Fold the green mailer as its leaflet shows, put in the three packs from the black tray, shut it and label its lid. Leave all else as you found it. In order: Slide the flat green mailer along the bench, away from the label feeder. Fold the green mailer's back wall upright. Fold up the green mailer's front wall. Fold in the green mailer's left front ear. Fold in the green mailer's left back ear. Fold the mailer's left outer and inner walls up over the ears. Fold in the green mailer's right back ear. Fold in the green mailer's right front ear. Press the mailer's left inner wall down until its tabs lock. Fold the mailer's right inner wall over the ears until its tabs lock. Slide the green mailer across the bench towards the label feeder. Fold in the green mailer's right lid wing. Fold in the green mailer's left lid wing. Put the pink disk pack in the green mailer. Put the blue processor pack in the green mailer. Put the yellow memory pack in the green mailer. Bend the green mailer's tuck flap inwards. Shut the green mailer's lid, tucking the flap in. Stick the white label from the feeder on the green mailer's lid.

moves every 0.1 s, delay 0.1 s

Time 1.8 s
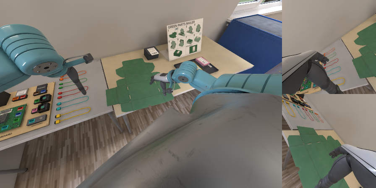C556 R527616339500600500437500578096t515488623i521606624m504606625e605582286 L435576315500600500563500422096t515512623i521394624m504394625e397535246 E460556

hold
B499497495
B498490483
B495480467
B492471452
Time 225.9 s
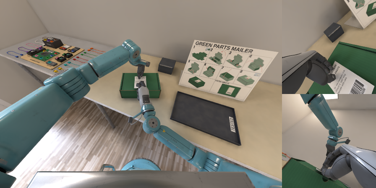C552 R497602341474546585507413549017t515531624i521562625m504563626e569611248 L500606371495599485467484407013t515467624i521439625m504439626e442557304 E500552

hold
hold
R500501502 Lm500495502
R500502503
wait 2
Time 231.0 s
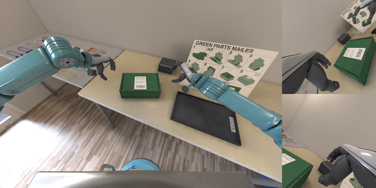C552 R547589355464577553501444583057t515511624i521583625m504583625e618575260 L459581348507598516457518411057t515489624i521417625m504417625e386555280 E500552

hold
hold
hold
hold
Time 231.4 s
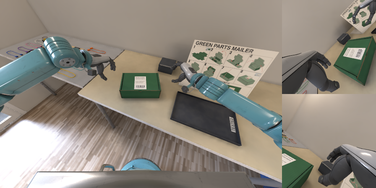C552 R547589355464577553501444583057t515511624i521583625m504583625e618575260 L459581348507598516457517411057t515489624i521417625m504417625e386555280 E500552

hold
hold
hold
hold
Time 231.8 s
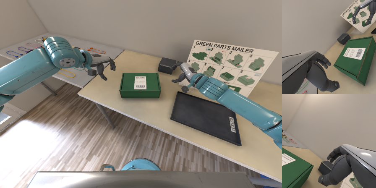C552 R547589355464577553501444583057t515511624i521583625m504583625e618575260 L459581348507598516457517411057t515489624i521417625m504417625e386555280 E500552

done
